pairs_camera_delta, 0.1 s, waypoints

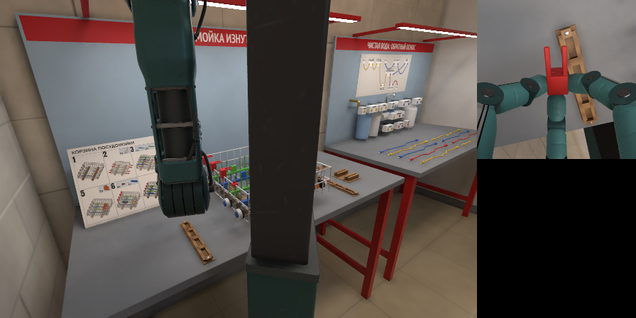R -206 121 757, 3 93 37, 96 8 -28, 12, tips 0 -17 152, 17 10 153, -5 3 147. Base. Camera 505, -4 -94 -34

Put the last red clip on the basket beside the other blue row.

position x=+22 y=-14 z=-1 rotation rx=+0.3 ry=+8.9 rz=+3.2 grip=-12 thumb thumb_x=+0 thumb_y=+12 thumb_z=-5 index index_x=-14 index_y=-10 index_z=-8 middle middle_x=+2 middle_y=-1 middle_z=-1 | base forward=+0 left=+0 turn_left=+0.1
